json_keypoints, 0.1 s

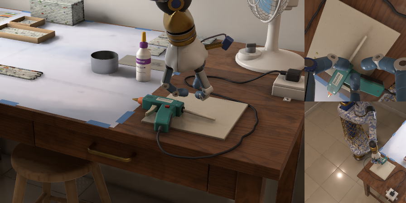R 617 -404 828, 33 -9 -94, -94 3 -34, 22, tips 0 -19 132, 16 10 133, -17 9 133. Camera -370 -750 1282, 83 38 -42, 42 -91 2
{"arm": {"points": [576.5, -393.1, 940.5, 636.2, -404.8, 835.0, 597.0, -403.7, 820.9], "thumb": [0.0, -18.5, 132.3], "index": [16.4, 9.6, 132.9], "middle": [-16.6, 9.1, 132.8]}}

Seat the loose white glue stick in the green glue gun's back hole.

{"arm": {"points": [577.7, -386.0, 951.3, 634.4, -400.0, 844.5, 594.9, -399.4, 831.5], "thumb": [0.0, -18.5, 132.4], "index": [16.1, 9.4, 132.7], "middle": [-16.4, 9.4, 132.9]}}
